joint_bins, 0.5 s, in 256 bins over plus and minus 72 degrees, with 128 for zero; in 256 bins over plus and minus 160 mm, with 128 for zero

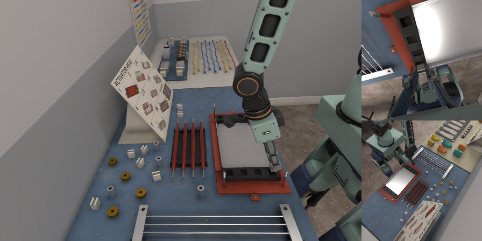R joints -12 30 -15 141 13 32 -14, 234 -9 77, -35 0 -94, -2 -100 0, 23. Torso joints 403. Base. Camera 451 459 564, 8 -82 -57, -100 -4 -8

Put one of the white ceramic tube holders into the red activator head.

130 136 131 126 130 122 126 25 128 128 128 128
